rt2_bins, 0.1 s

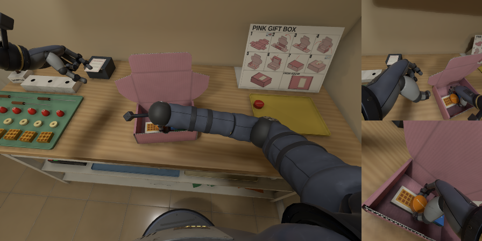R 521 17 41, 0 0 -100, 100 -5 0, 45, tips 15 12 124, 24 71 125, 6 72 125, -10 43 56, -22 41 51. L 577 230 283, -4 -65 -76, -100 6 1, 33, tips 15 -14 125, 15 -79 125, 6 -44 75, -10 -40 66, -22 -39 59. Base. Head -8 54. Camera 123 -10 601, 58 -8 -81, -14 -99 0

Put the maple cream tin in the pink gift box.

0 128 128 128 128 128 128 131 128 119 128 128 133 128 128 134 129 128 128 128 128 128 128 128 128 128 128 128 128 168 128 128 128 128 128 128 128 128 128 128 128 128 128 128 128 128 128 128 128 128
